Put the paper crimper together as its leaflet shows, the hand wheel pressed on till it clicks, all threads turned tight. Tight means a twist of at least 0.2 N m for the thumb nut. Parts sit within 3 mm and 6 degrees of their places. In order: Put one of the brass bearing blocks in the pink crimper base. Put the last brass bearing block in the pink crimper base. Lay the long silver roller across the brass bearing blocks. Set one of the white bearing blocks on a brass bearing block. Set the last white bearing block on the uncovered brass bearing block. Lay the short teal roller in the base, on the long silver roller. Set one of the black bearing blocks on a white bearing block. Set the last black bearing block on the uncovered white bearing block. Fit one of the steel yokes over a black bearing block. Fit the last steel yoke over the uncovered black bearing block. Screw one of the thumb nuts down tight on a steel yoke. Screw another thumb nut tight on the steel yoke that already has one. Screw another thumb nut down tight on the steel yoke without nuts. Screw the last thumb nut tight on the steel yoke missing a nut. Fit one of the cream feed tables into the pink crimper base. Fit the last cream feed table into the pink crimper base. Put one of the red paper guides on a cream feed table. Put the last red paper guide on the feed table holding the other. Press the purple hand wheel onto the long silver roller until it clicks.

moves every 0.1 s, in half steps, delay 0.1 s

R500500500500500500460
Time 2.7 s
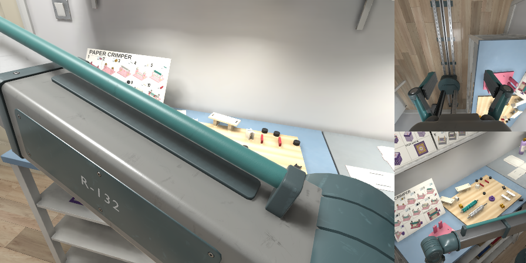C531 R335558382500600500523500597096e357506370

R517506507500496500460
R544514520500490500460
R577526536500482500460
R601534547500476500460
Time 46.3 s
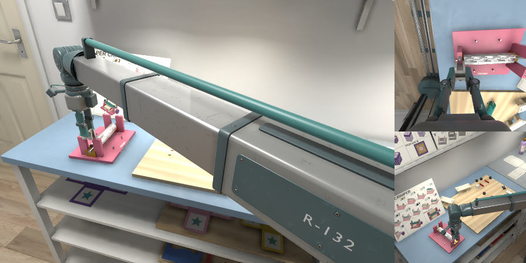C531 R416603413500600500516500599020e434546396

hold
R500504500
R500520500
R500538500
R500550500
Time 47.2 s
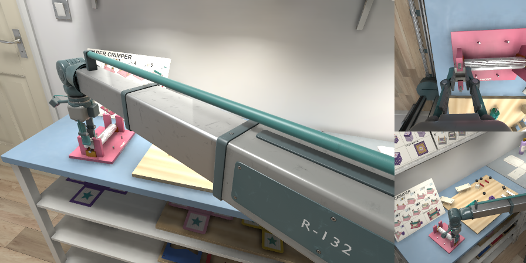C531 R416612413500600500516500599020e434555396

hold
hold
hold
R500500500500500500513
hold
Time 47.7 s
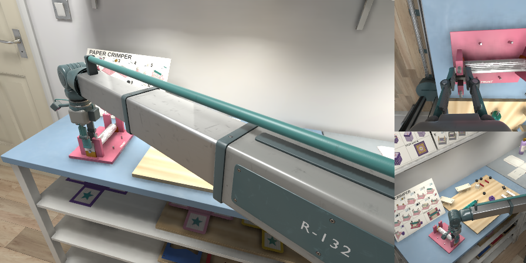C531 R416614413500600500516500599020e434556396

hold
hold
hold
hold
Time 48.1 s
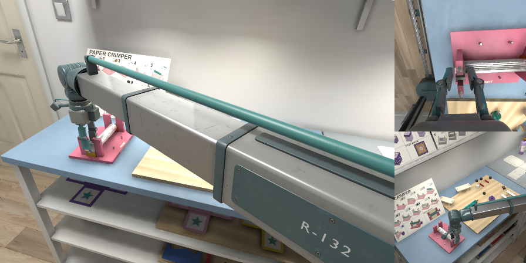C531 R416614413500600500516500599033e434556396

R500496500
R500468500
R503436499
R512404503500502500500
R531390508500506500506
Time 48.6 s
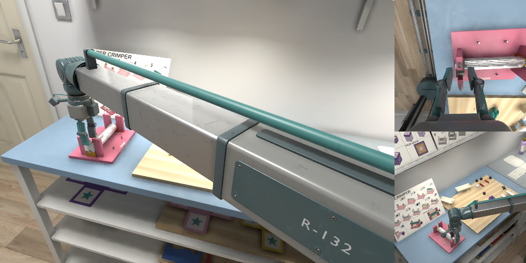C531 R417606413500600500516500599033e435548396

R563406517500514500500
R595436527498522499500
R621466534498528499500
R631486538500530500500
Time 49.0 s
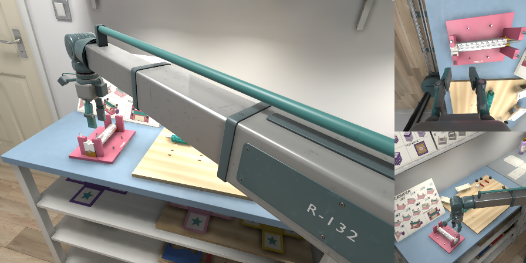C531 R430593417500600500526500596039e447537399

R635494539500532500500
R634496536500532500500
R633496538500532500500
R633498538500532500500
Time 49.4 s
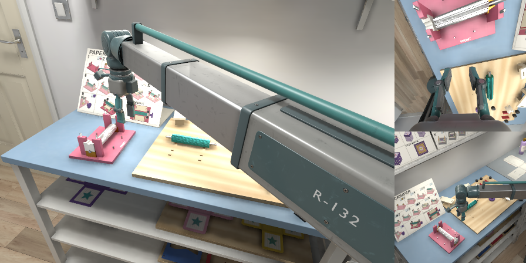C531 R452592423500600500544500590039e467536403

R635498539500532500500
R636498537501532498500
R636496537501532498500
R636496537499532497500
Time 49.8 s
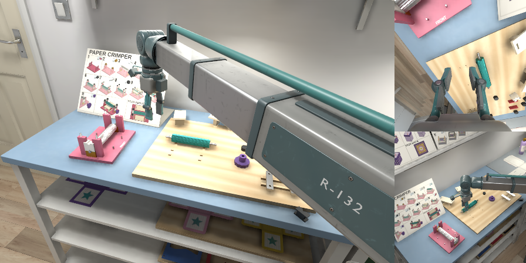C531 R475592429500600500559500580039e488536408

R635498539498530499500
R635498539500530500500
R635498539500532500500
R636496537501532498500
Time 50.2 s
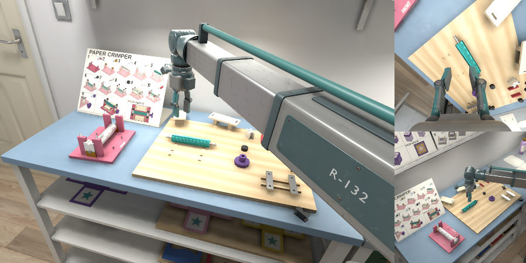C531 R497591436499600500573501569039e508536413

R635498539501532498500
R633498538501532498500
R633498538500532500500
R634498536500532500500
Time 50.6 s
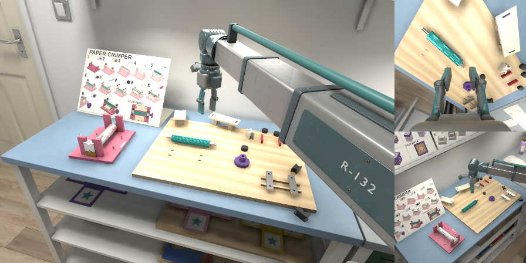C531 R520591442500600500584500554039e527535418

R636498537498530499500
R635502539499530497500
R633514538501530498500
R629530537501530498500
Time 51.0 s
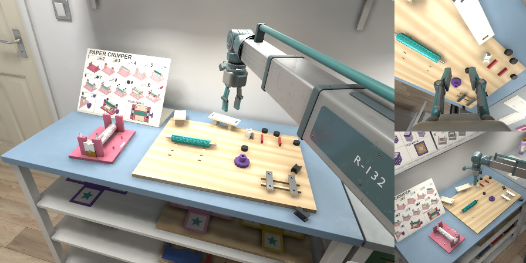C531 R542591448500600500592500538039e546536423

R615554533500528500500
R595574527500522500500
R564584519500516500500
R537580510
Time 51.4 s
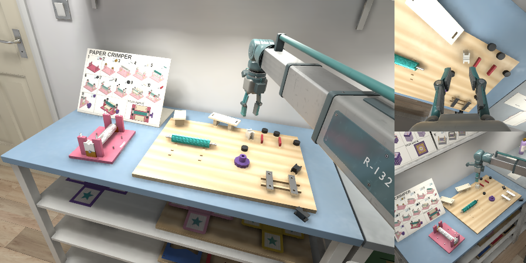C531 R559602452499600500597501525039e561545428

R517554504501504498500
hold
hold
hold
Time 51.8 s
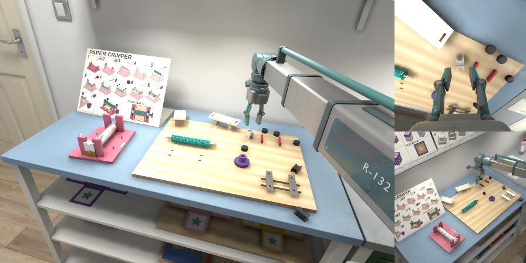C531 R561608453500600500597500523039e563551428

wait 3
R499522502
R499544502500502500500
R499560502
R499558502
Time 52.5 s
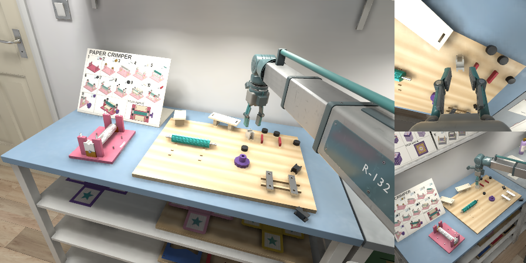C531 R561613453500600500597500523039e563556428

R499544502
R500528500
hold
hold
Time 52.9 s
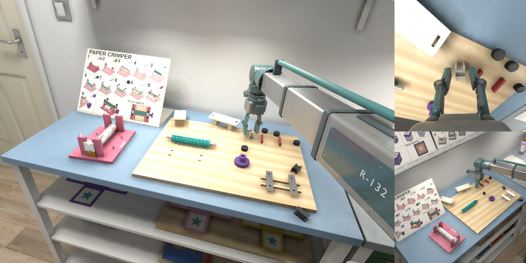C531 R561620453500600500597500522039e563561428

hold
R500500500500500500461
hold
hold
hold
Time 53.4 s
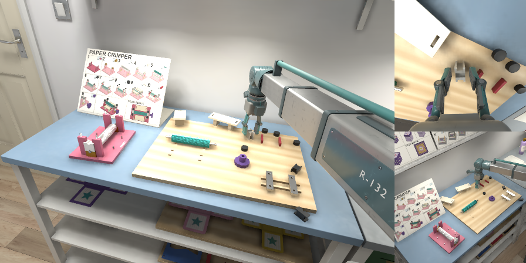C531 R561620453500600500597500522035e563561428

hold
hold
hold
hold
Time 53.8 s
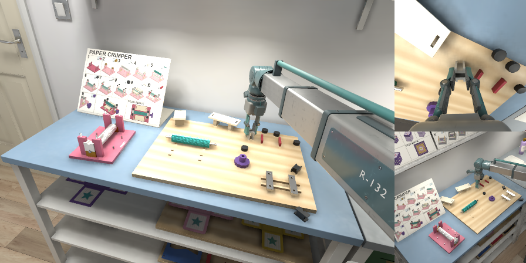C531 R561620453500600500597500522020e563561428

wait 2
R496468499500498500500
R488438500500496500500
R460416500500490500500
R426418499500482500500
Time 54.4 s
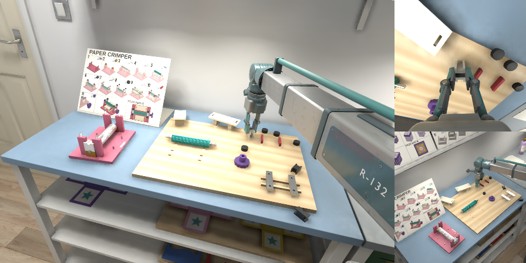C531 R560614453500600500597500524020e561554428

R394440502500474500500
R375462501500470500500
R365476502500468500500
R360482501499466502500
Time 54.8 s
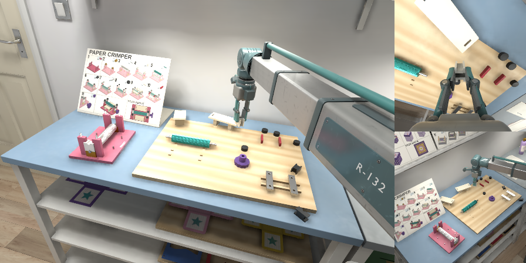C531 R543604454500600500593499537020e544547429

R359484500499466502500
R359486500499464502500
R360486501500466500500
R360486501500466500500
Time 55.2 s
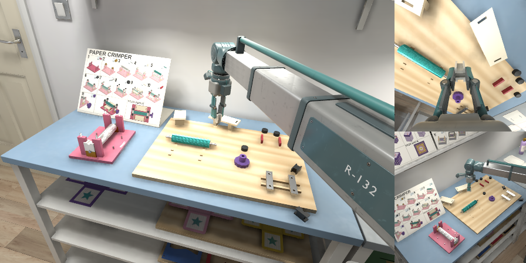C531 R520602454500600500584500555020e524545430

R360484501500466500500
R361484500500466500500
R360484499499466502500
R360484499499466502500
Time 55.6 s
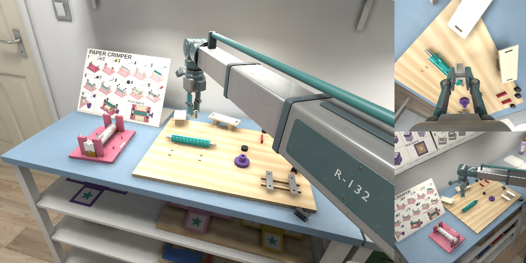C531 R496599454501600500571499570020e503542431

R360484501499464502500
R360484501502466501500
R360484501502466501500
R359486500502466501500
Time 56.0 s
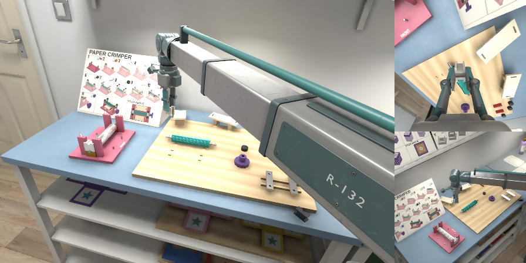C531 R473596455500600500556500583020e482540432

R359486500500466500500
R360486501500466500500
R360484501500466500500
R360486501499466502500
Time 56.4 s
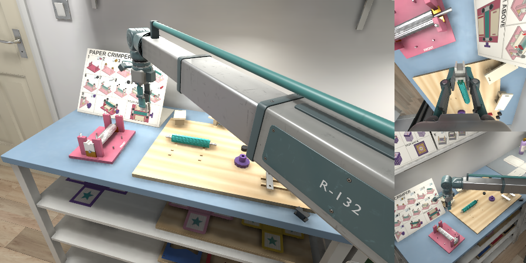C531 R450594455501600500538500592020e460538434

R365496502499466502500
R375512501499468502500
R407536499500476500500
R445552500
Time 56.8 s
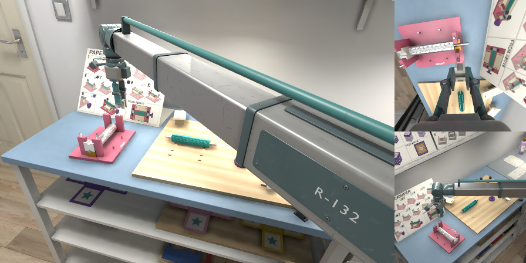C531 R428594455500600500520500598020e441539436

R477544499
R493526500
hold
hold
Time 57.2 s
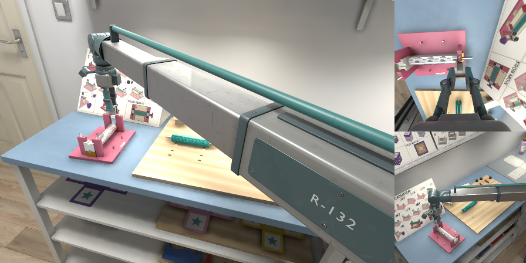C531 R423600455500600500516500599020e438544435

hold
hold
R499502502499498502500
R499504502
R499508502
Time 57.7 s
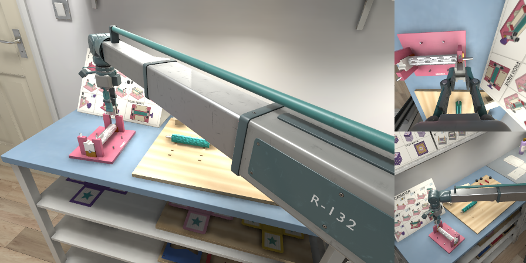C531 R423601455500600500516500599020e438544436

R500512500
R500510500
hold
hold
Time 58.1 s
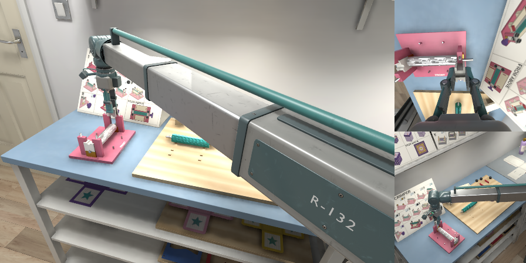C531 R423602455500600499516501599020e438545436

R500502500
hold
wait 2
R500502500
R500520500
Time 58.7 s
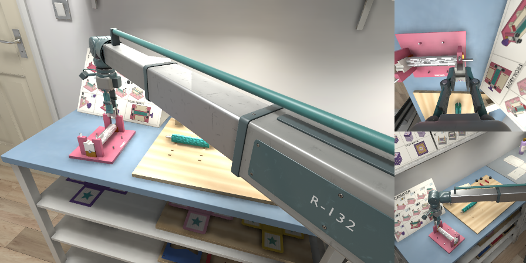C531 R423603455500600500516501599020e438546436

R500538500
R500552500501502498500
R500552500
R498542499
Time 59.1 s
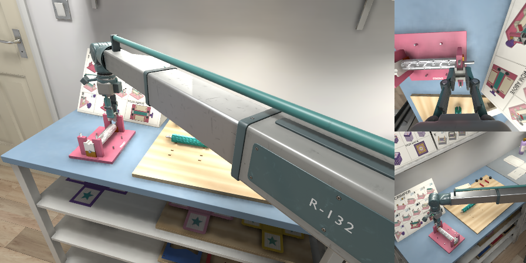C531 R423609455500600500516500599020e438550436

R500532500
R500518500
hold
hold
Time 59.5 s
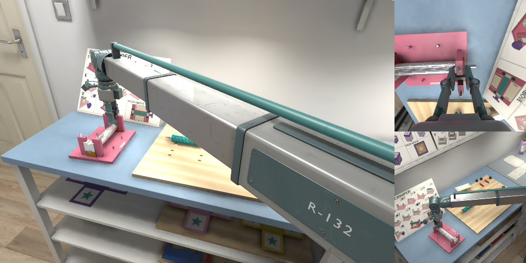C531 R423614455500600500516500599020e438556436

R500500500
hold
hold
R500500500500500500513
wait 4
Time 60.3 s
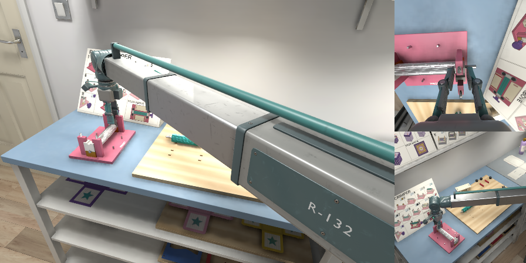C531 R423614455500600500516500599033e438556436

hold
R500482500
R500452500
R508418498
R525394495
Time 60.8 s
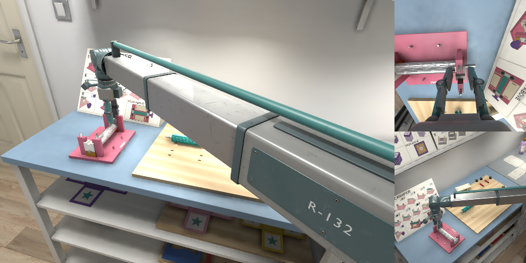C531 R423611455500600500516500599033e438553436

R554406488500500500518
R591444478500502500500
R617486472
R631514469
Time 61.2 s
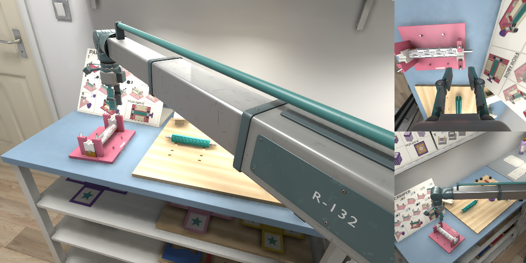C531 R432596453500600500517500599044e450540432

R635528469500502500500
R636532468500504500500
R638532469
R636530468
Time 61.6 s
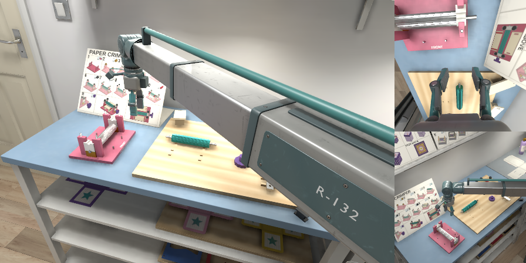C531 R452600448500600500518500598051e466543427

R638532469500502500500
R635532469500502500500
R635532469498504499500
R634530471
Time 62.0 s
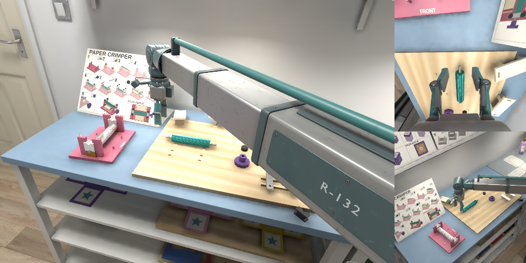C531 R478606442500600500520500598051e492549419

R622528470
R605524476500502500500
R574518482
R543510490
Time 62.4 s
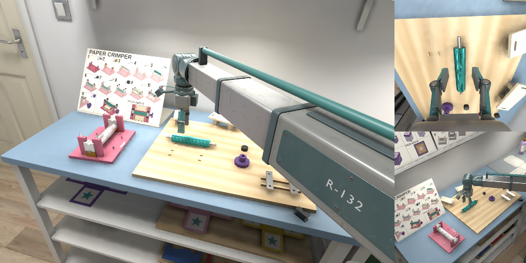C531 R497610438499600500521500598051e509552414

hold
hold
hold
hold
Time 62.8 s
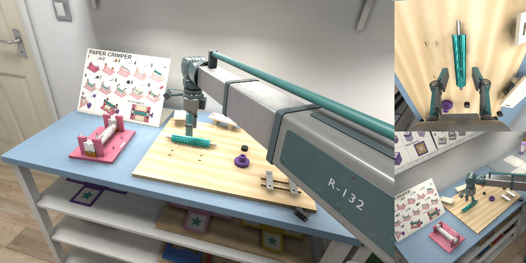C531 R501611437500600500522500598051e511553414

hold
hold
R497500501
hold
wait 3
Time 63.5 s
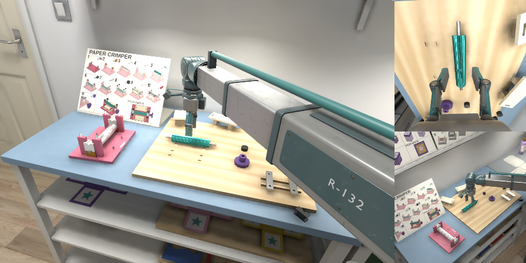C531 R501611437500600500522500598051e510553414

R500522500500502500500
R501544498
R501560498
R500560500
R500544500
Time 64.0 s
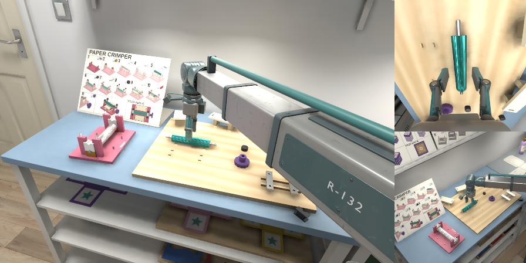C531 R501618437500600500522500597051e510560414

R500526500
R500512500
hold
hold
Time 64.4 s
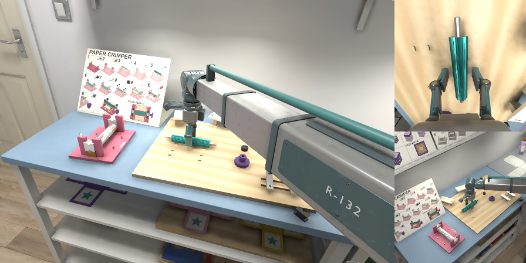C531 R501622437500600500522500597051e510563414

R500500500500502500460
R500500500500502500460
R500500500500500500460
hold
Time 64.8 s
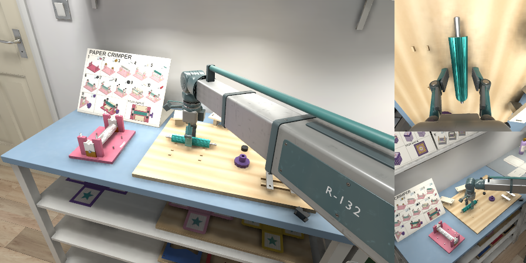C531 R501622437500600500523500597045e510563414

R500500500500500500460
R500500500500500500467
hold
hold
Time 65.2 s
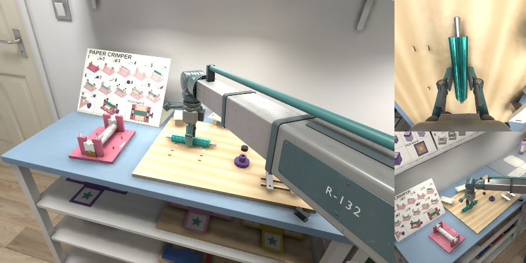C531 R501622437500600500523500597031e510563414

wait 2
R496466499500502500500
R488434500500506500500
R463412497500520500500
R439412498502532501500
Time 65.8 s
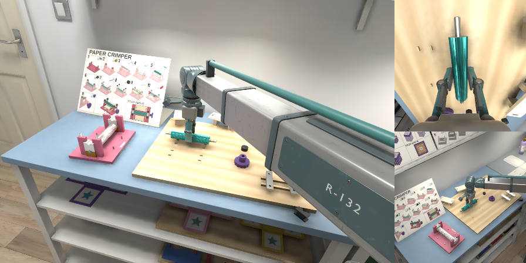C531 R499614437500600500526500596031e509556414

R417434498502544501500
R408456497502548501500
R405472495502550501500
R404478497502550501500
